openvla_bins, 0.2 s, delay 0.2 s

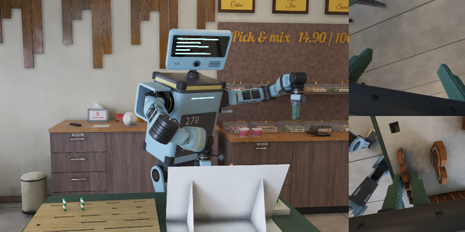R 143 327 1587, 0 99 12, 10 12 -99, 15. L 668 1 1795, -1 99 12, 48 -10 87, 110. Base. Camera 1367, 0 -99 -12

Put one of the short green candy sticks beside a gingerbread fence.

128 112 125 128 128 128 36 128 128 128 128 128 128 255 128 128 128
